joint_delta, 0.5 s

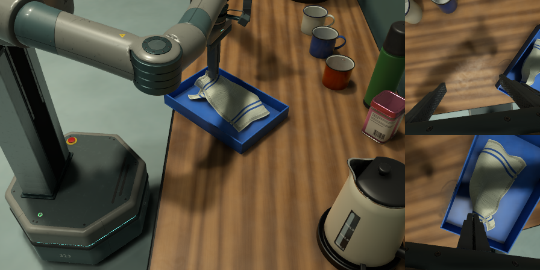R joints 84 24 -87 103 -95 92 104, 577 -59 873, 0 0 -100, -42 -91 0, 2. L joints 94 26 -82 86 93 -100 60, 665 129 996, 0 0 -100, 0 -100 0, 128. Torso joints 652. Camera 633 -1077 1624, -6 71 -70, 100 8 0

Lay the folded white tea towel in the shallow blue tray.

R496471501476493496645498 L501500500500501499500500
